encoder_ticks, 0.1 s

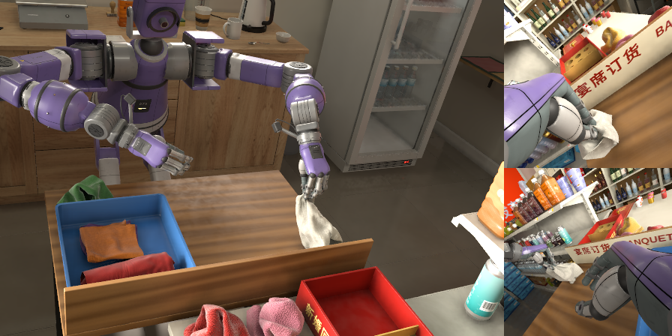R joints 135 54 -106 112 110 -14 56, 530 -10 221, -18 86 -47, 98 20 0, 27, tips 15 26 125, 21 68 125, 4 68 125, -13 68 122. L joints 129 55 -93 84 71 -58 33, 669 303 160, 8 3 -100, -100 2 -8, 0, tips 13 -36 125, 18 -50 125, 4 -48 125, -12 -47 122. Torso joints 340. Base. Camera 1634 -404 927, -75 41 -52, 39 91 16
3584,2663,837,3327,3299,1887,2680,27,15,26,125,21,68,125,4,68,125,-13,68,122,3519,2671,995,3004,2851,1391,2429,0,13,-36,125,18,-50,125,4,-48,125,-12,-47,122,340,0,0,2048

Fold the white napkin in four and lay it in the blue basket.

3585,2663,836,3327,3299,1888,2681,27,15,26,125,21,68,125,4,67,125,-13,69,121,3560,2677,1016,3061,2852,1322,2455,0,17,-58,117,19,-37,121,5,-43,123,-12,-47,122,340,0,0,2048
